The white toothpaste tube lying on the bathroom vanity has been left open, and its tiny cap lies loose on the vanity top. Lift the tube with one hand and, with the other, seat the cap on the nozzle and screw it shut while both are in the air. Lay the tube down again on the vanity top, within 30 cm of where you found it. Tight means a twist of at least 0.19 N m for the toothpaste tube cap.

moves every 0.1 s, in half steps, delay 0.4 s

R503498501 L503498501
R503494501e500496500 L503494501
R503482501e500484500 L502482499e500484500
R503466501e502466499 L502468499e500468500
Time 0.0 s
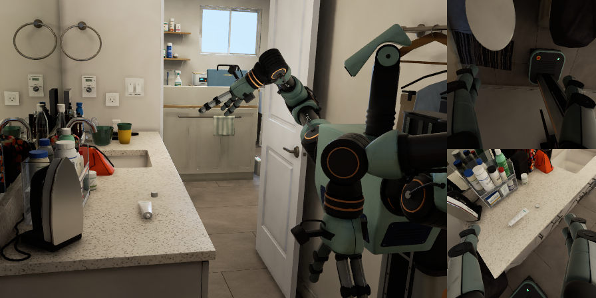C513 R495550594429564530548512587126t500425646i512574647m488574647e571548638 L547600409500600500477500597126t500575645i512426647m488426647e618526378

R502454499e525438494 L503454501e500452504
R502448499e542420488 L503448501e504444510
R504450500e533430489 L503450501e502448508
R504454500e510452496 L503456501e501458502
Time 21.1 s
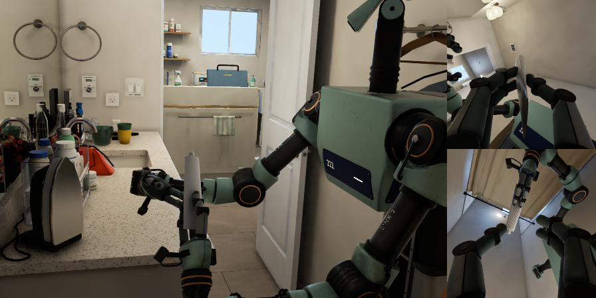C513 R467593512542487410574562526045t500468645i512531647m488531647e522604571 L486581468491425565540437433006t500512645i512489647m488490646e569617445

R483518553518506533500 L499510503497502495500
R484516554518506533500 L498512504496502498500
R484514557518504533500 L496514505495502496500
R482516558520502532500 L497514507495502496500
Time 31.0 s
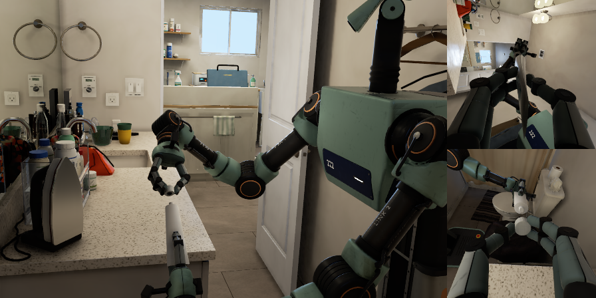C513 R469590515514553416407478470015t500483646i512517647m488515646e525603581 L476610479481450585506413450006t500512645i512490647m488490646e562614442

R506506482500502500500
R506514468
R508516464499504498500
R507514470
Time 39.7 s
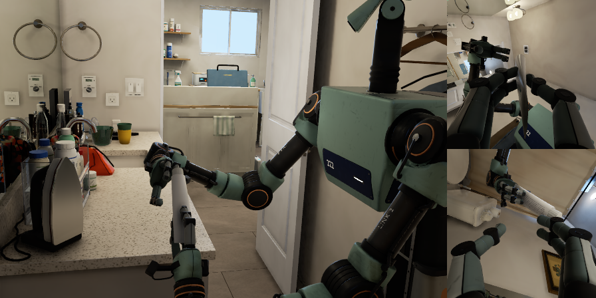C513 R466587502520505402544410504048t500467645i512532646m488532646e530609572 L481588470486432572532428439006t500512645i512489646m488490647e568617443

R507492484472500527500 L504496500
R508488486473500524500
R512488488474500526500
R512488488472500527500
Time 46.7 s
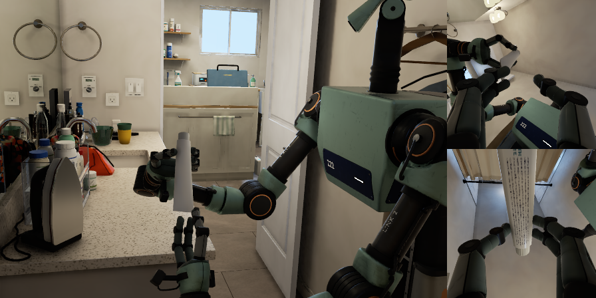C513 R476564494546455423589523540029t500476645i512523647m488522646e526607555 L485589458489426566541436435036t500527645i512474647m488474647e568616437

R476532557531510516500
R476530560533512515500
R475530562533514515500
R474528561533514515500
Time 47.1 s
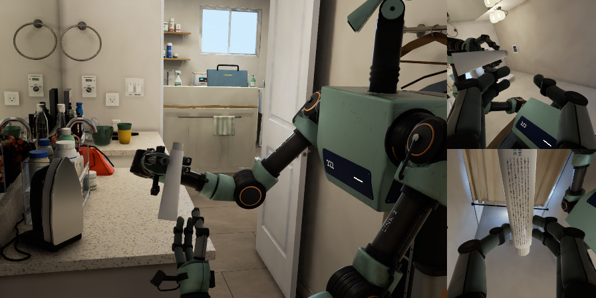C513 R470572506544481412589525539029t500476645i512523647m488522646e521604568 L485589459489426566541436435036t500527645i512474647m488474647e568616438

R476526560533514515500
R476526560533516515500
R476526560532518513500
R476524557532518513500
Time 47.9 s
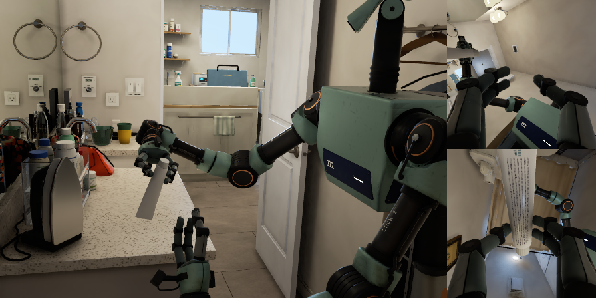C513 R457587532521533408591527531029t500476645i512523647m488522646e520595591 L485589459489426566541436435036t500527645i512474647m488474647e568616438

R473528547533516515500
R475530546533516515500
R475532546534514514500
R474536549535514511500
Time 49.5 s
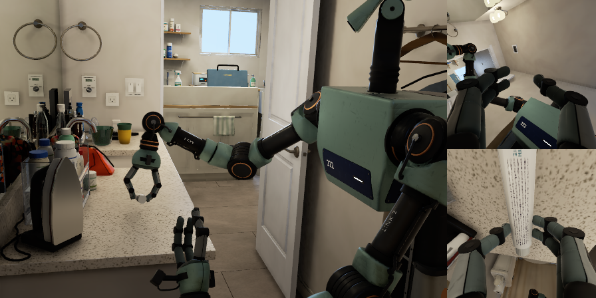C513 R438621584490598483596514525029t500476645i512523647m488522646e519591595 L485589459489426566541436435036t500527645i512474647m488474647e568616438

R507544507505500497500
R506534501
R503520498
R503508498
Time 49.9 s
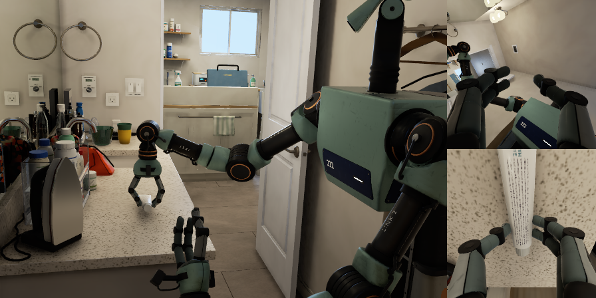C513 R441630593499600498597501523029t500476645i512523647m488522646e519592593 L485589459489426566541436435036t500527645i512474647m488474647e568616438

hold
hold
hold
hold
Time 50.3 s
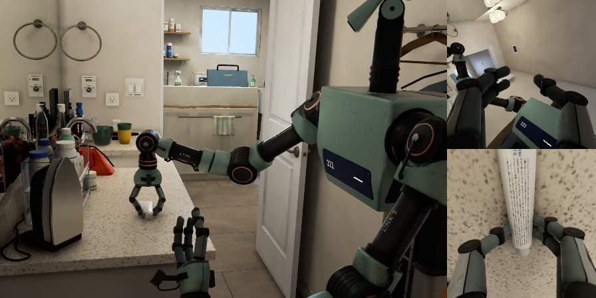C513 R442636594500600500597501523029t500476645i512523647m488522646e520594592 L485589459489426566541436435036t500527645i512474647m488474647e568616438

Rt500511497i500490498m500491498
Rt500504499i500497499m500497499
Rt500499500i500501500m500501500
Rt500498500i500502500m500502500
Rt500497500i500503500m500503500
Rt500496500i500504500m500504500
Rt500491500i500510500m500509500
Ri500511500
Ri500511500m500508500
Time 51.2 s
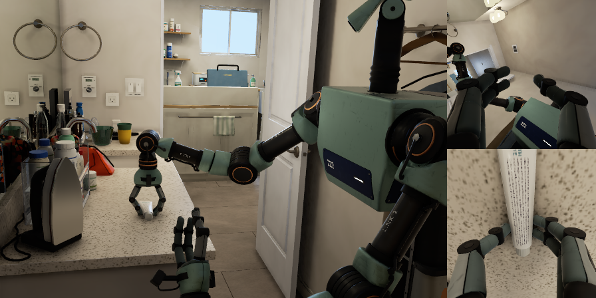C513 R441636594500600500597500523034t500474645i512525647m488524646e520594592 L485589459489426566541436435036t500527645i512474647m488474647e568616438

Rm500504500
R502494499i500505500
R503474498i500502500
R506452499502500503500i500498500
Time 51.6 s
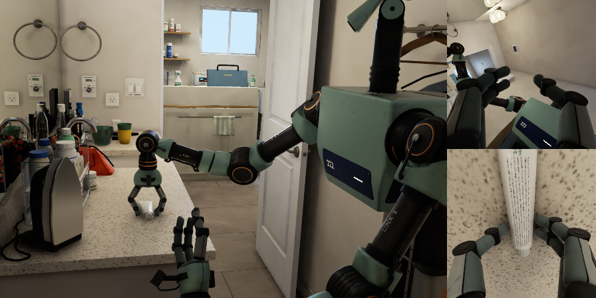C513 R441636594500600500597500523047t500467645i512532646m488531646e520594592 L485589459489426566541436435036t500527645i512474647m488474647e568616438

R515442498505500516500i500496500m500499500
R526446496507502526500i500496500
R534448493507500531500
R532454492507500531500
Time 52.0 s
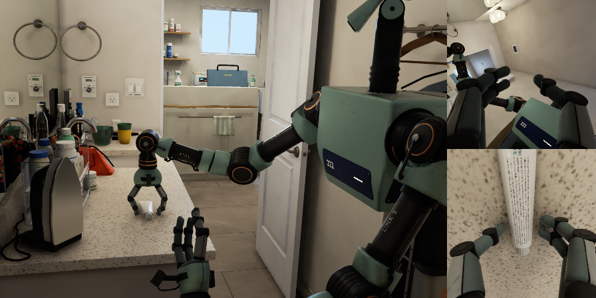C513 R442633593499600500597501523054t500465645i512539646m488535646e520593593 L485589459489426566541436435036t500527645i512474647m488474647e568616438

R530460491507500531500i500499500
R528464492506500529500
R524470493505500523500
R517478494503500517500
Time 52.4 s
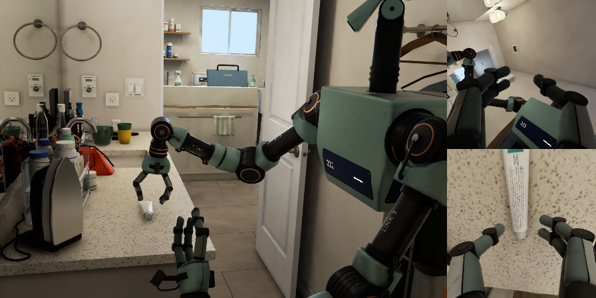C513 R446622593480598505596518523052t500465645i512535646m488534646e532595605 L485589459489426566541436435036t500527645i512474647m488474647e568616438

R510488496
hold
R502498499
hold
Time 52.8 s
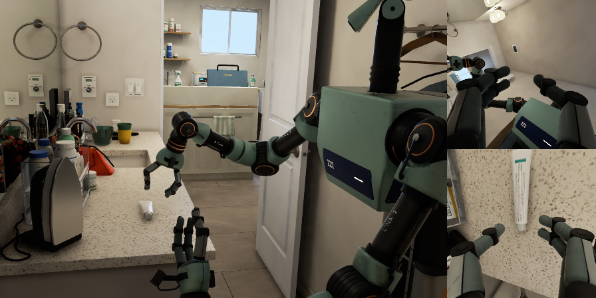C513 R451615591461592510590536524052t500465645i512534646m488534646e542591616 L485589459489426566541436435036t500527645i512474647m488474647e568616438

hold
hold
R503496498
R503496498
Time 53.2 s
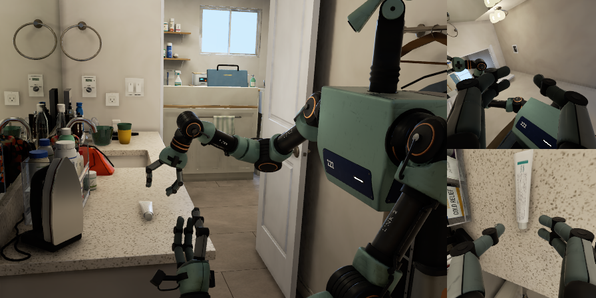C513 R451614591459591510589538524052t500465645i512534646m488534646e542591617 L485589459489426566541436435036t500527645i512474647m488474647e568616438

hold
hold
hold
hold
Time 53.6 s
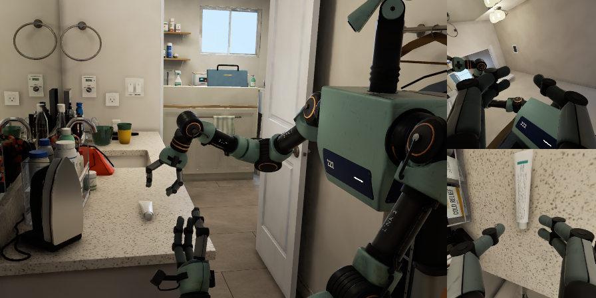C513 R451614591459591510590538524052t500465645i512534646m488534646e542591617 L485589459489426566541436435036t500527645i512474647m488474647e568616438

hold
hold
hold
hold
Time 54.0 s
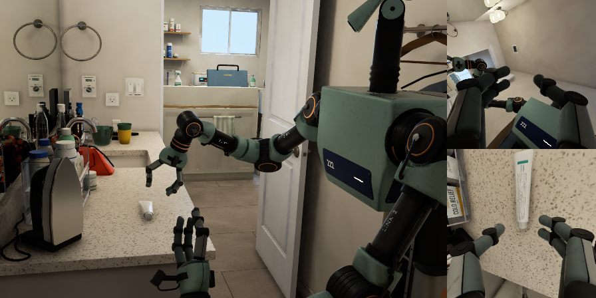C513 R451614591459591510590538524052t500465645i512534646m488534646e542591617 L485589459489426566541436435036t500527645i512474647m488474647e568616438

done
